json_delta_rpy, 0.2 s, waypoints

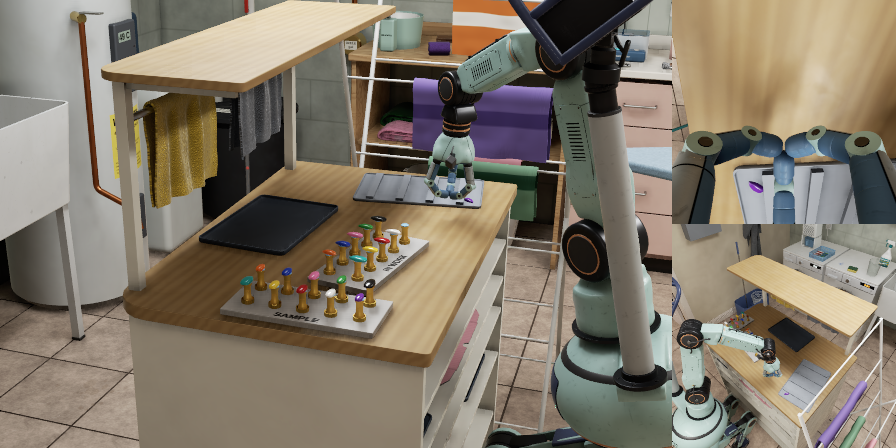R 318 -231 901, 6 -4 -100, 92 -38 7, 4, tips 0 -10 133, 9 5 132, -8 5 132. Base. Camera -60 1735 1600, 29 -89 -36, -95 -31 0

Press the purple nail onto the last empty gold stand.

{"arm": {"position": {"x": -6.5, "y": -44.2, "z": -10.0}, "rotation": {"roll": -3.1, "pitch": -0.8, "yaw": 17.0}, "thumb": {"thumb_x": 0.0, "thumb_y": 0.4, "thumb_z": 0.1}, "index": {"index_x": 0.7, "index_y": -0.1, "index_z": 0.4}, "middle": {"middle_x": -0.1, "middle_y": -0.1, "middle_z": 0.8}}, "base": {"forward": -0.4, "left": 0.1, "turn_left": 0.0}}
